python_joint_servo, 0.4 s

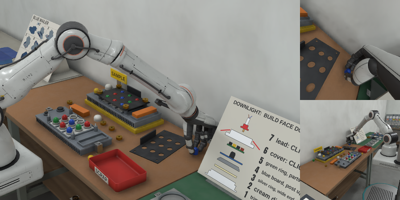R joints 33 46 81 38 35 -83, 721 -318 28, 0 0 -100, 100 7 0, 16, tips 21 45 176, 34 82 178, 9 83 178, -14 57 91, -30 56 82. Torso joints 502. Base. Camera -459 -1275 909, 64 65 -41, 72 -69 1
arm.servo_j([0.583, 0.810, 1.414, 0.663, 0.612, -1.452])
arm.gripper.move(0.016)
arm.move_thumb(0.021, 0.045, 0.176)
arm.move_index(0.034, 0.082, 0.178)
arm.move_middle(0.009, 0.083, 0.178)
arm.move_ring(-0.014, 0.057, 0.091)
arm.move_little(-0.030, 0.056, 0.082)
torso.move(0.502)
base.move(0.000, 0.000, 0.000)

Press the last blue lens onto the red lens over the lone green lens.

arm.servo_j([0.580, 0.789, 1.421, 0.639, 0.617, -1.419])
arm.gripper.move(0.001)
arm.move_thumb(0.022, 0.053, 0.175)
arm.move_index(0.034, 0.080, 0.177)
arm.move_middle(0.009, 0.079, 0.177)
arm.move_ring(-0.014, 0.057, 0.086)
arm.move_little(-0.029, 0.058, 0.077)
